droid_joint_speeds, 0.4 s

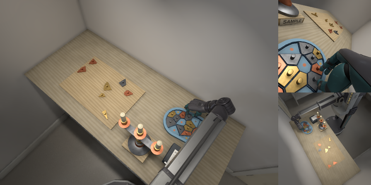R joints -4 85 299 36 -93 -103, 779 157 66, 0 0 -100, -28 96 0, 20, tips 15 30 122, 24 65 123, 6 65 123, -8 31 78, -18 32 70. Torso joints 695. Base. Camera 303 96 971, 33 36 -87, 74 -67 1

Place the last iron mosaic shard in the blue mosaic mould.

[-0.04, 0.11, 0.004, 0.04, 0.29, 0.57, 0.78, 0.000, 0.000, 0.000, 0.000, 0.000, 0.000, 0.000, 0.000, 0.000, 0.000, 0.000, 0.000, 0.000, 0.000, 0.000, 0.000, 0.000, 0.000, 0.000]
